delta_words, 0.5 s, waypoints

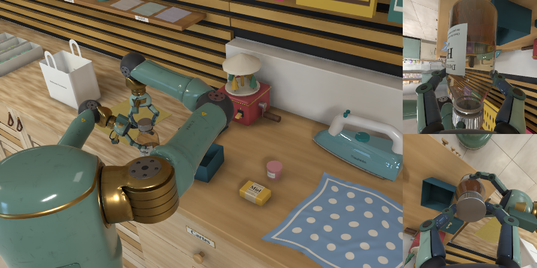R -208 661 960, 0 100 0, -100 0 3, 31, tips 0 -20 95, 0 22 96. L -212 718 964, 86 47 -21, 24 0 97, 51, tips 0 32 96, 0 -30 97. Camera 877, -5 59 80, 100 8 0

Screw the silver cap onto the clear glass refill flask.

R left 3 down 1 away 1 cw 61 close 15t500527487i500461477 L left 1 up 1 tipaway 0 close 15t500466489i500546475
